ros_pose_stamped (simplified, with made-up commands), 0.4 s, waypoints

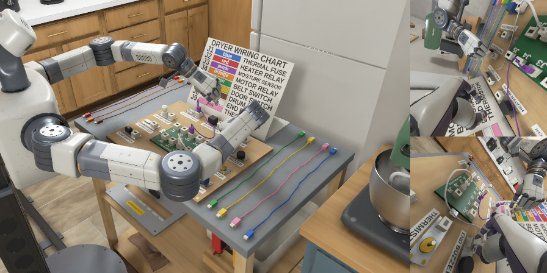R 613 -274 48, 20 9 -97, -11 99 7, 2, tips 14 35 124, 16 60 125, 7 44 65, -10 42 58, -22 40 52. L 666 -90 123, 49 9 -86, -17 99 0, 10, tips 15 -29 124, 16 -65 125, 6 -44 74, -10 -40 66, -22 -39 60. Base. Camera -27 -1065 789, 46 68 -57, 82 -57 -2
right_pose: {position: {x: 0.6128, y: -0.2738, z: 0.0476}, orientation: {x: -0.052, y: 0.992, z: 0.041, w: 0.105}}
right_gripper: {position: 0.0023}
right_thumb: {thumb_x: 0.0144, thumb_y: 0.0347, thumb_z: 0.1239}
right_index: {index_x: 0.0155, index_y: 0.0597, index_z: 0.1253}
right_middle: {middle_x: 0.0065, middle_y: 0.0444, middle_z: 0.0648}
right_ring: {ring_x: -0.0101, ring_y: 0.0423, ring_z: 0.0578}
right_little: {little_x: -0.0219, little_y: 0.0403, little_z: 0.0523}
left_pose: {position: {x: 0.6658, y: -0.0898, z: 0.1228}, orientation: {x: -0.083, y: 0.962, z: 0.022, w: 0.259}}
left_gripper: {position: 0.0104}
left_thumb: {thumb_x: 0.0151, thumb_y: -0.0287, thumb_z: 0.1243}
left_index: {index_x: 0.0156, index_y: -0.0646, index_z: 0.1254}
left_middle: {middle_x: 0.0064, middle_y: -0.0436, middle_z: 0.0739}
left_ring: {ring_x: -0.0098, ring_y: -0.0403, ring_z: 0.0657}
left_little: {little_x: -0.0217, little_y: -0.0387, little_z: 0.0596}
base: {forward: 0.0000, left: 0.0000, turn_left: 0.000}

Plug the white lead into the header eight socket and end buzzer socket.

right_pose: {position: {x: 0.6130, y: -0.2734, z: 0.0475}, orientation: {x: -0.063, y: 0.992, z: 0.020, w: 0.106}}
right_gripper: {position: 0.0116}
right_thumb: {thumb_x: 0.0146, thumb_y: 0.0274, thumb_z: 0.1241}
right_index: {index_x: 0.0147, index_y: 0.0654, index_z: 0.1252}
right_middle: {middle_x: 0.0066, middle_y: 0.0434, middle_z: 0.0737}
right_ring: {ring_x: -0.0100, ring_y: 0.0399, ring_z: 0.0661}
right_little: {little_x: -0.0210, little_y: 0.0394, little_z: 0.0584}
left_pose: {position: {x: 0.6669, y: -0.0901, z: 0.1220}, orientation: {x: -0.083, y: 0.962, z: 0.022, w: 0.258}}
left_thumb: {thumb_x: 0.0150, thumb_y: -0.0286, thumb_z: 0.1243}
left_index: {index_x: 0.0155, index_y: -0.0644, index_z: 0.1253}
left_middle: {middle_x: 0.0064, middle_y: -0.0437, middle_z: 0.0740}
left_ring: {ring_x: -0.0098, ring_y: -0.0404, ring_z: 0.0654}
left_little: {little_x: -0.0215, little_y: -0.0387, little_z: 0.0596}
base: {forward: 0.0000, left: -0.0001, turn_left: 0.000}
